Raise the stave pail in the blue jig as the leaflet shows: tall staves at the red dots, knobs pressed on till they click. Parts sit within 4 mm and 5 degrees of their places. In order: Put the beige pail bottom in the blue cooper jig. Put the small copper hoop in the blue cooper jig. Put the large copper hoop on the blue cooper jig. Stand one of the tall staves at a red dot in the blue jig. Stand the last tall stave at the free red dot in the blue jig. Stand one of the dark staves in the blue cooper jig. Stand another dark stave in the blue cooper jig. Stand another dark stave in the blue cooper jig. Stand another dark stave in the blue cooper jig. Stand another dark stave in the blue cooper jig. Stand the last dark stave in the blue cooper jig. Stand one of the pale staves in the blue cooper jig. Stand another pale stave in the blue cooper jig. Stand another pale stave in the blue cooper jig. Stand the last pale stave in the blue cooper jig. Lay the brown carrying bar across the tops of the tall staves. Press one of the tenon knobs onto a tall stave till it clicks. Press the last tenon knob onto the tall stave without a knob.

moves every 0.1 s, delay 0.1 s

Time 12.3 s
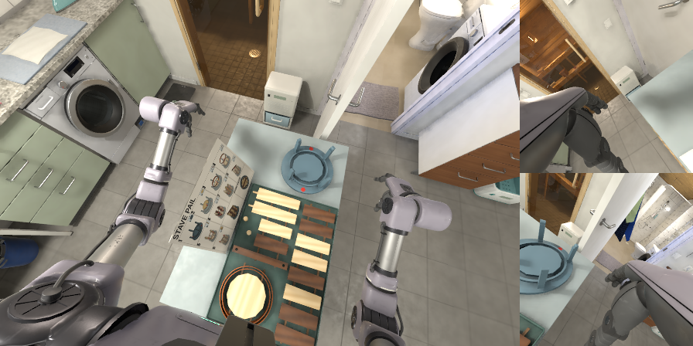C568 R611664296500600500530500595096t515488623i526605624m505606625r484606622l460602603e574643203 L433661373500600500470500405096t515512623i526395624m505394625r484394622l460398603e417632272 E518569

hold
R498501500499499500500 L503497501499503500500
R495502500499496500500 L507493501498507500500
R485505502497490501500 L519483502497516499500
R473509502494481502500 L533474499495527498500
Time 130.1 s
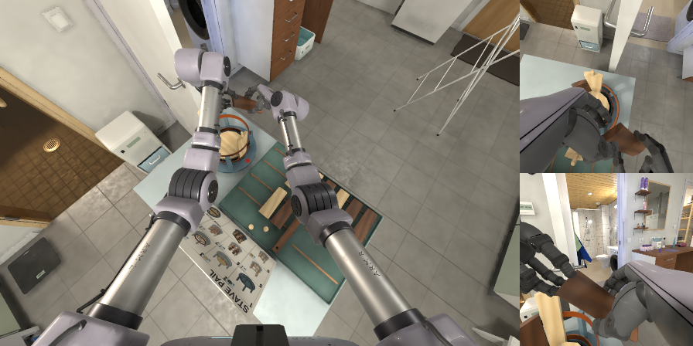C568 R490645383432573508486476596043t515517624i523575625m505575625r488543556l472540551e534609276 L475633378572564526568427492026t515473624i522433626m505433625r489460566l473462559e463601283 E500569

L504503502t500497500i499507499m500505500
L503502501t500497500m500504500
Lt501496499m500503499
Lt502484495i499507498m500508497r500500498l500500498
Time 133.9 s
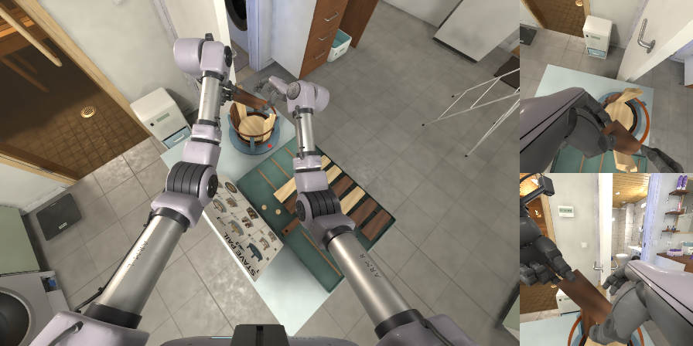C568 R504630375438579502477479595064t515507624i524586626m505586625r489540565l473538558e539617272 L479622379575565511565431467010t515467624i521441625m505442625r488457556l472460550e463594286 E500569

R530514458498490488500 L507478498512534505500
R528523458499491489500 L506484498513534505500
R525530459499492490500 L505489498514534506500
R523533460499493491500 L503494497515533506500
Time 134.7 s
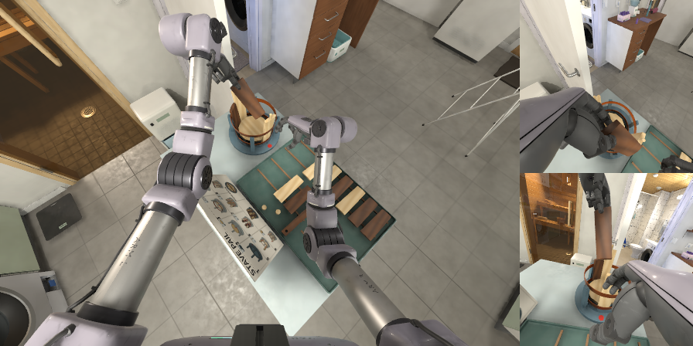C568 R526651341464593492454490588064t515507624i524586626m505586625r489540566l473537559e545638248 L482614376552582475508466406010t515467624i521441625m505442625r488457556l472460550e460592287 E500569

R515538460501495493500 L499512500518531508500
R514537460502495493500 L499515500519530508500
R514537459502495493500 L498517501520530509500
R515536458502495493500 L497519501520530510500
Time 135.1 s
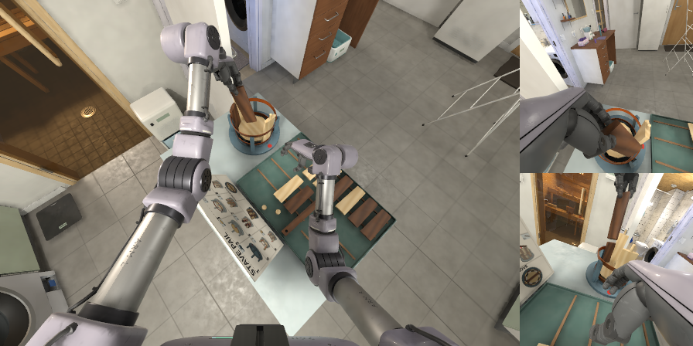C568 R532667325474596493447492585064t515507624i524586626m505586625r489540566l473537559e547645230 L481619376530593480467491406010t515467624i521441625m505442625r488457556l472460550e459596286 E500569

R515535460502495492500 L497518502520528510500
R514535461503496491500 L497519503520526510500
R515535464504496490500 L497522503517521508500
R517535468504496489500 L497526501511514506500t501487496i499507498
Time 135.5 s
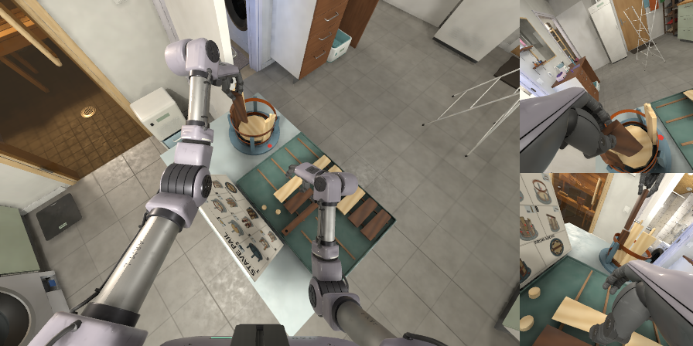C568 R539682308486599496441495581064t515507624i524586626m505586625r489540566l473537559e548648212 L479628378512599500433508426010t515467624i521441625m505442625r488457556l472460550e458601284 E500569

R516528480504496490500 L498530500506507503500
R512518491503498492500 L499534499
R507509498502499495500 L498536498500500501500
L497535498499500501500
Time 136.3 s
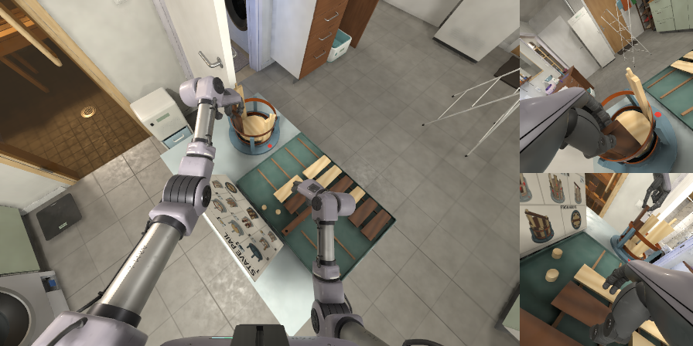C568 R546693300500600501437499578064t515507624i524586626m505586625r489540566l473537559e549648204 L477655377506600504426507433010t515467624i521441626m505442625r488457556l472460550e457607281 E500569

hold
L500502500
hold
hold
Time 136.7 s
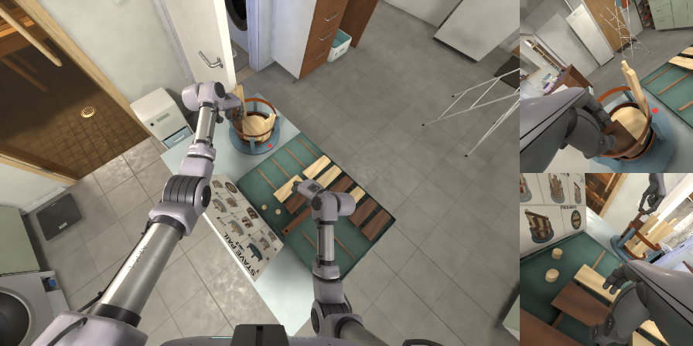C568 R546693300500600501437499578064t515507624i524586626m505586625r489540566l473537559e549648204 L477657377506600504426507433010t515467624i521441626m505442625r488457556l472460550e457607280 E500569

R501502500t500501500m500499500 L500502501500501499500
R501505499499499500500t500503500i500497500m500497500 L500506502500501497500
R501506499t501507500m500496499 L500508502
R501506499499499500500t500501500i500499500m500499500 L499508500
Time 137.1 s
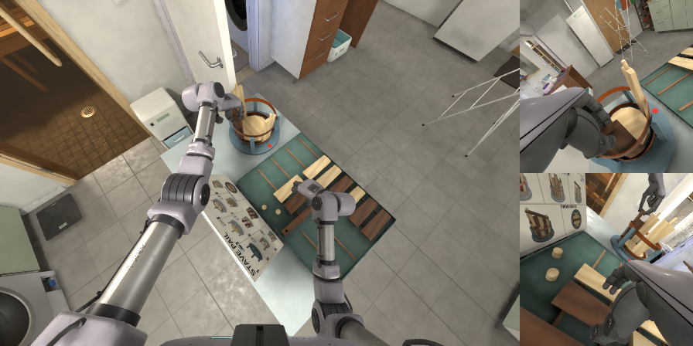C568 R546694300500600500437500577060t515509624i524585626m505584625r489540566l473537559e550648205 L477659377508600504425509434010t515467624i521441626m505442625r488457556l472460550e456605282 E500569

R501509499t500501500i500499500m500499500 L498507497
R501513500500499500500t500499500 L496506496
R500515500 L497506498
R500513500 L500506501
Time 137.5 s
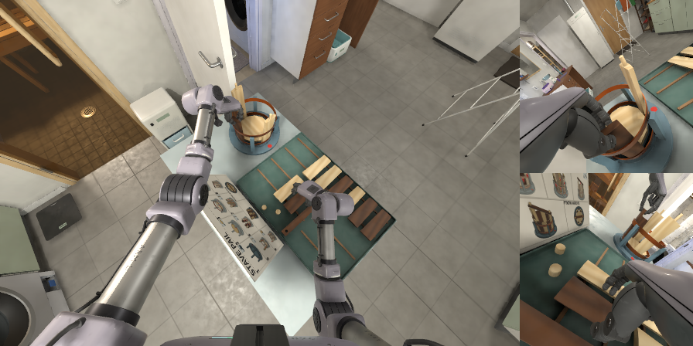C568 R546699300500600499436500576057t515511624i524584626m505583625r489540566l473537559e551648205 L475662376508600504426509434010t515467624i521442626m505442625r488457556l472460550e455607281 E500569

R500511500 L502508502501500499500
R500509500 L501511501502500498500
R500506499 L499514498502500498500
R500504500m500501500 L497514497502500498500
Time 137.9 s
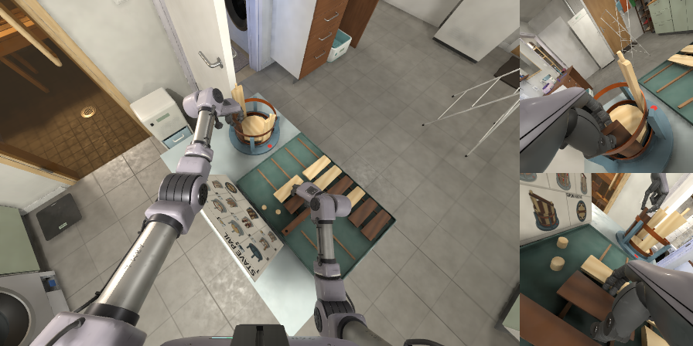C568 R546703300500600499436500576057t515511624i524583626m505582625r489540566l473537559e551648205 L476666377510599506426511434010t515467624i521441626m505442625r488457556l472460550e454607281 E500569

L497509498
R500502500
hold
hold
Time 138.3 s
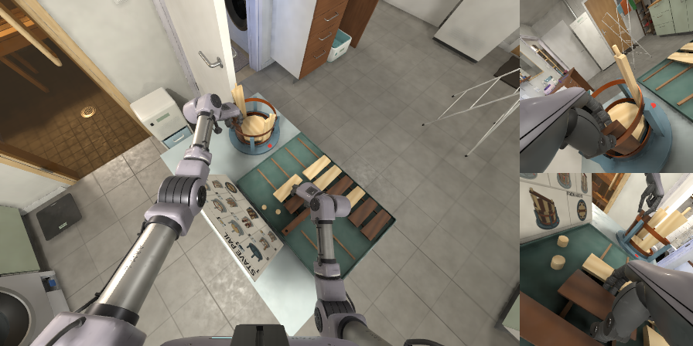C568 R546703300500600500436500576057t515511624i524583626m505583625r489540566l473537559e551648205 L475669376512599507426513434010t515467624i521442626m505442625r488457556l472460550e454608280 E500569

Rt500501500i500499500m500499500 Lt500490497i500505498m500504498
Rt500505500i500495500m500495500 L500499500t500497499i500502499m500501499
Lt500501500i500499500m500499500
Rt500505500i500495500
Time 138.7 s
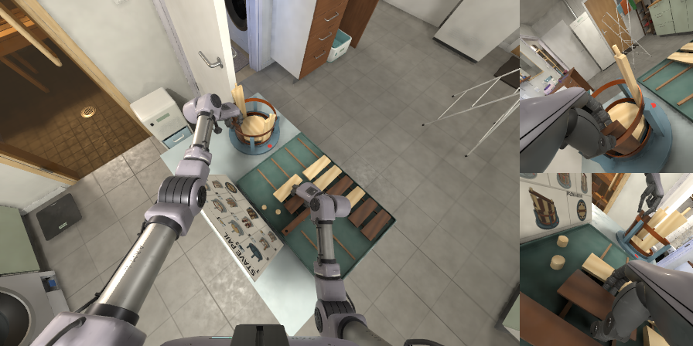C568 R546703300500600500436499577050t515514624i523580626m505579625r489540566l473537559e551648205 L475669376511599507426513434012t514468624i522441625m505441625r488457556l472460550e454608280 E500569

Rt500504500i500495500m500496500 Lt500501500i500499500m500499500
Rt500504500m500496500 Li500499500m500499500
R500498499t501511498i500495499m500495499r500500499l500500499 L500497500t500503500i500497500m500497500
R499493500t502524495i499489498m500491498r500500497l500500498 L499492499t500506500i501492500m500493500r500501503l500501502
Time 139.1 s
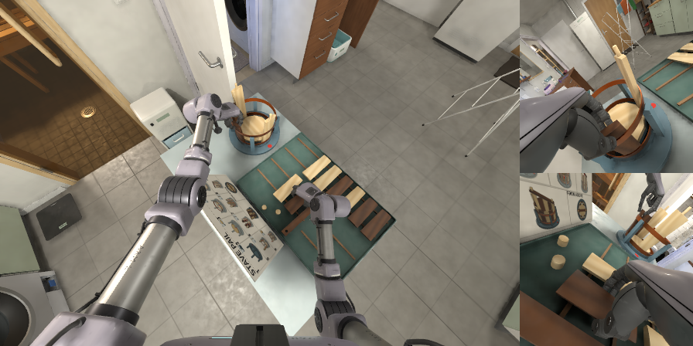C568 R547703300500600500436500576045t515516625i523577626m505576625r489540565l473537559e551648205 L475668376511599507426513434015t514470624i522439626m505439625r488457556l472460550e454608280 E500569

R499483501t503531492i499486497m500487496l500500497 L499485499t501509500i501490500m500490500r500501505l501502505
R498475504498502502500t502526493m500488496r500500497 L499479499500501499500t501511500i501489500m500489500r500501505l501503506
R492473515494506507500t502525494i499485497m500487496r500500497l500500498 L502473499500501498500t500511500i501489500m500489500r500501506l500502505
R485474528489511512500t502522495i499487498m500488497l500500498 L505471498499501497500t500509500i501491500m500491500r500501505l500500504
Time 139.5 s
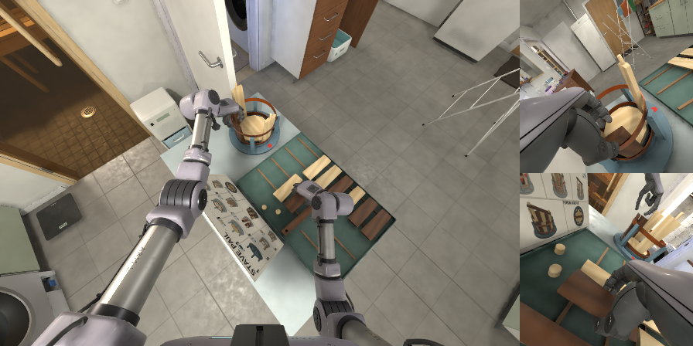C568 R545695302496600496439500579042t515519624i523576625m505576625r489540561l473537556e551648208 L475660375513599507425514435040t515481624i523426626m505426625r488459562l473463557e454611279 E500569

R478475539484515517500t502520496i499489498m500490498r500500497l500500498 L513470497499503495500t500505500r500501504l500500503
R475475545480518519500t502517497i499490499m500492499r500501497l500501498 L518469495500505492500
R475471547477519519500t501515498i499492499m500493499l500501498 L523468493499506490500
R476467546476518518500t501513498r500501498l500501498 L524468492499506490500
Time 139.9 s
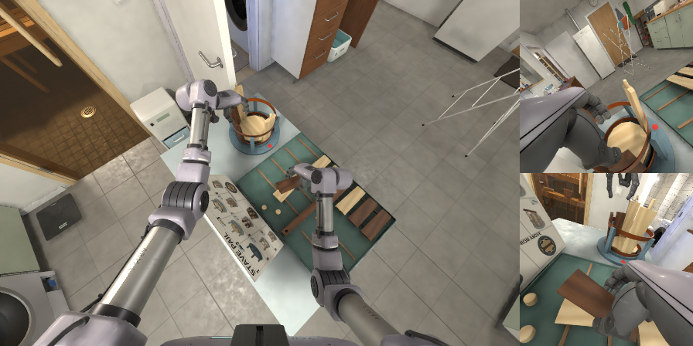C568 R534684319467591474458511590043t515518624i523576625m505576625r488541558l473538553e550645231 L482647373523597506424521439050t515486624i523421626m505421625r489460566l473463559e455611278 E500569

R477463546475518518500t501512498i500493499m500494498r500501498l500501498 L525466491499507490500
R480461544474518516500t501511498 L524468490500508490500
R481458543473519514500i500494499m500495499r500501499l500501499 L523469488500508491500
R482455542473518513500t501512498l500501499 L521473487500507492500
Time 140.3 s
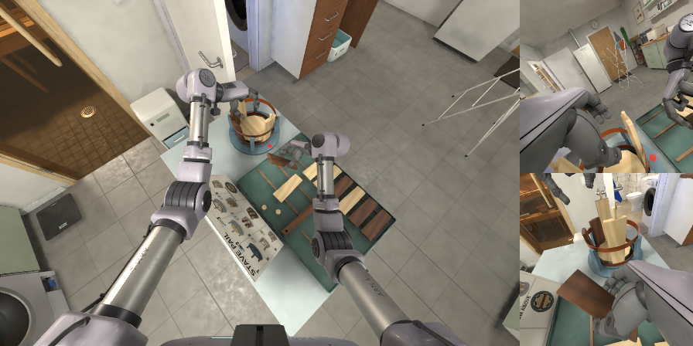C568 R524667337439566456476538589044t515517624i523576625m505576625r488542556l472539551e551634255 L493633369536593503421532447051t515486624i523421626m505421625r489460566l473463559e457611278 E500569

R484454538472517511500t502515498i499493499m500493499r500501500 L520483486499506494500
R487458531474515509500t502516497i499492499m500492498 L517495487499505496500
R491468522481511506500i499491499 L514502488
R496483512490506503500 L510506491
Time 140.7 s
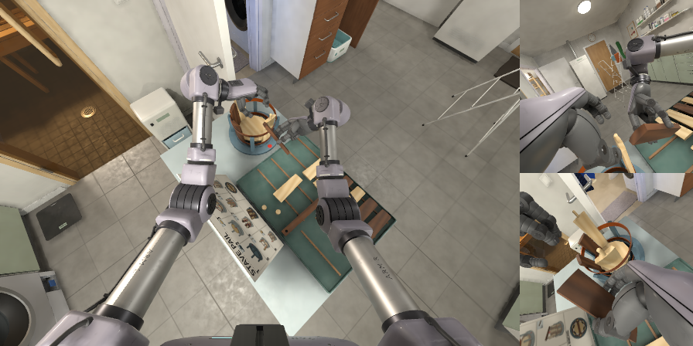C568 R517648350422539452487565575043t515518624i523576625m505576625r488543556l472540551e552618273 L500629363541591500420536453051t515486624i523421626m505421625r489460566l473463559e460613276 E500569

R498494503496503501500 L505507494
L503503498
Rt501514498i499492499m500493498 L501501500
hold
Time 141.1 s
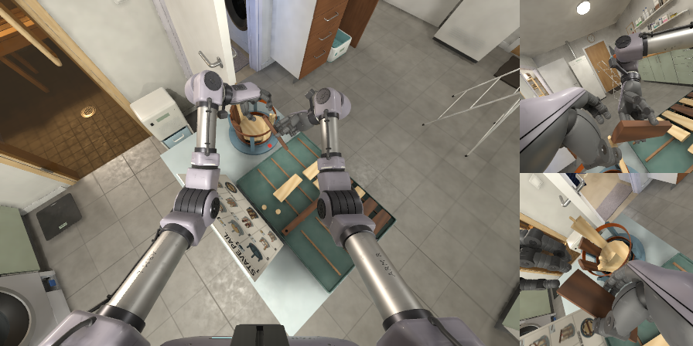C568 R517647351420537452488568572043t515518624i523576626m505576625r488543556l472540551e552617274 L502631362542591499420536453051t515486624i523421626m505421625r489460566l473463559e462614275 E500569

hold
Ri500493499
Rt501514498m500494499 Lt500497500i500502500m500502500
L501501499499500500500t500494500i499505500m500505500
L503503498t500491500i499509500m500509500
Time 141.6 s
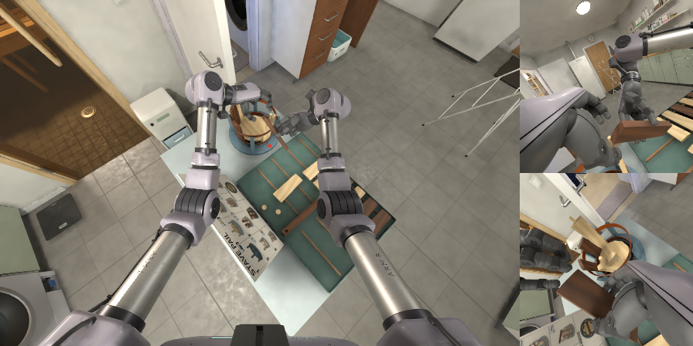C568 R517647351420537452488568573043t515518624i523576625m505576625r488543556l472540551e552617274 L502631362542591499420536453048t515485624i523422626m505422625r489460566l473463559e462614275 E500569

L505506496498500501500t500489500i499510500m500510500
L507508494t500489500i499511500m500511500
L507507494t500490500i499511500m500511500
Rt502513498 L505506495t500490500i499506500m500506500
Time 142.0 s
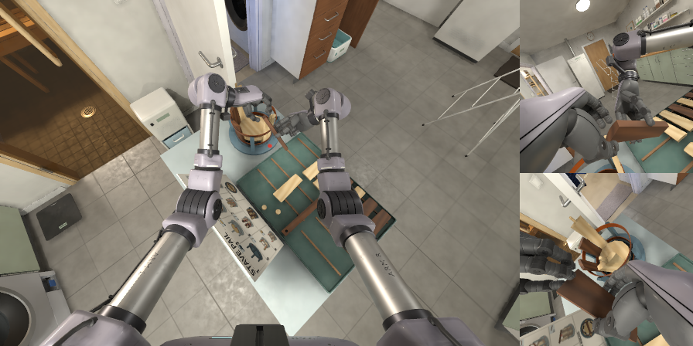C568 R517647351420537452488568573043t515518624i523576625m505576625r488543556l472540551e552617274 L504633360541591497420535452023t515472624i522434626m505434626r489460566l473463559e464615273 E500569

R500500501 L503503497t500497500i499506500m500505500
L502502499t500497500m500504500
Lt501496499i500504499m500503499
Lt502483494i499508496m500506496r500500498l500500498
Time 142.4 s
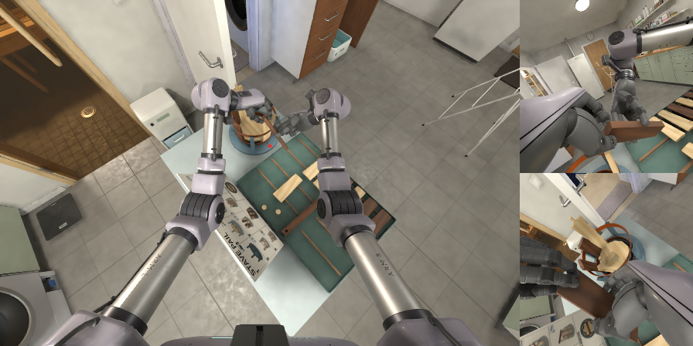C568 R517647351420537452488568573043t515517624i523576626m505576625r488543556l472540551e552617274 L506635359541591497420535452012t515468625i522440626m505440626r489460566l473463559e464616272 E500569

Lt503476490i499511495m500509494r500500497
Lt502480492i499509496m500508496l500500497
Lt502480492i499511496m500510496r500500497 B501500499
L500500500t503479492i499513496m500511496r500500497l500500498 B507497491
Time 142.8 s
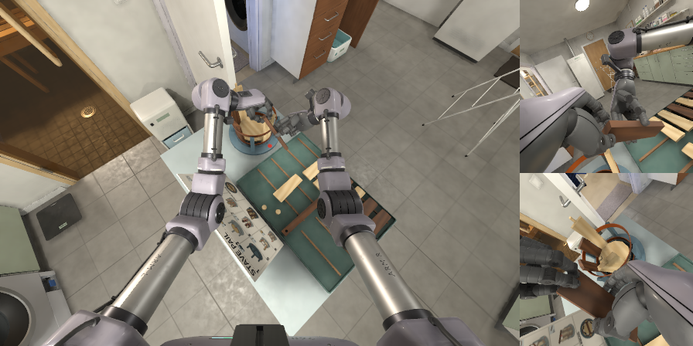C568 R517647351420537452488568573043t515517624i523576625m505576625r488543556l472540551e552617274 L506635359541591497420535452009t515465623i522440625m505440625r489460563l473463557e465616272 E500569

Ll500500498 B519491477
Li499512496r500499497l500500498 B533485461
Lt503480493i499511496m500510496l500500498 B545480448
Lt503482493i499510496m500508496r500499497l500499498 B552476439
